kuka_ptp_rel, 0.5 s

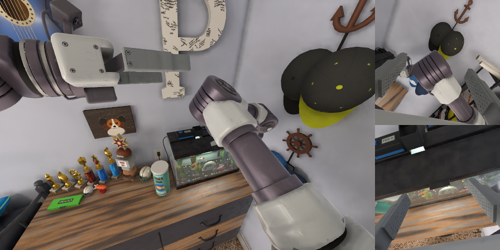R joints 115 -9 115 109 69 -28 -8, 616 -383 406, 71 -1 -70, -1 -100 0, 104. L joints 98 28 -31 126 -62 -3 -34, 397 -69 800, 26 -96 -7, -92 -27 30, 104. Torso joints 891. Camera 143 -28 828, 83 -27 -49, -31 -95 0

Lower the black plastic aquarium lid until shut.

END
